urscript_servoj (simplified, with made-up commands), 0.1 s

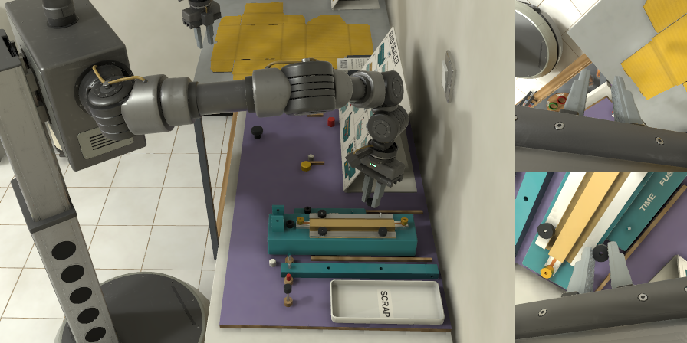R joints 100 34 -134 64 -70 27 -78, 566 -461 917, -18 -5 -98, -26 96 0, 19. L joints -59 143 39 107 -54 14 71, 510 340 985, 0 0 -100, 99 11 0, 28. Torso joints 770. Base. Camera -154 -1331 1973, 33 68 -65, 88 -48 -6
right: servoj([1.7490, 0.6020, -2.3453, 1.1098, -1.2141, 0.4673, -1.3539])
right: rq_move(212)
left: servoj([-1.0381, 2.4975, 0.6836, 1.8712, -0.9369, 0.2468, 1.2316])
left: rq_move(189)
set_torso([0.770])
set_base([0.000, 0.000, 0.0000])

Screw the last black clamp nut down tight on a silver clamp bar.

right: servoj([1.7538, 0.5442, -2.4009, 1.0984, -1.2405, 0.4114, -1.7878])
right: rq_move(255)
left: servoj([-1.0414, 2.4982, 0.6834, 1.8710, -0.9352, 0.2444, 1.2323])
set_torso([0.771])
set_base([0.000, 0.000, 0.0003])
